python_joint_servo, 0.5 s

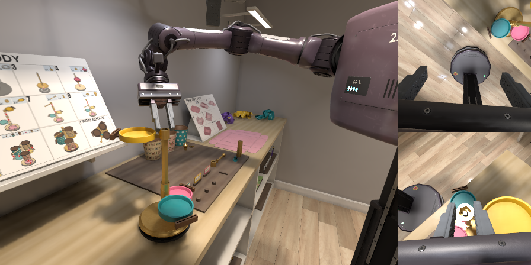R joints 104 33 -110 66 -64 54 -152, 580 -115 303, -18 64 -75, 96 27 0, 26. L joints 154 7 -138 79 -78 67 140, 499 117 521, 0 0 -100, 0 -100 0, 110. Torso joints 839. Base. Camera 557 398 443, -12 -95 -29, -99 12 4
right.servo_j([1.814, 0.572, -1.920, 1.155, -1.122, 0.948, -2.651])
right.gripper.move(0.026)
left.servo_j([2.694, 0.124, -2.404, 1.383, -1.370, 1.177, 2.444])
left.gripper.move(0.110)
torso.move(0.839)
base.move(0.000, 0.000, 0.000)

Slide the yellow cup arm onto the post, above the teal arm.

right.servo_j([1.772, 0.571, -1.922, 1.149, -1.089, 0.928, -2.655])
right.gripper.move(0.000)
left.servo_j([2.693, 0.123, -2.405, 1.382, -1.369, 1.178, 2.443])
